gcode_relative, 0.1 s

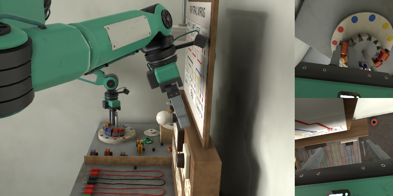R 573 -246 410, 35 0 -94, 0 -100 0, 110. L 309 580 60, 0 0 -100, 50 -86 0, 17. Base. Camera 502 -928 653, -1 96 -30, 100 1 1

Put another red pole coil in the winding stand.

T2 G91 G1 X-3.0 Y-4.2 Z6.0 A0.1 B-0.2 C1.0 S32.2
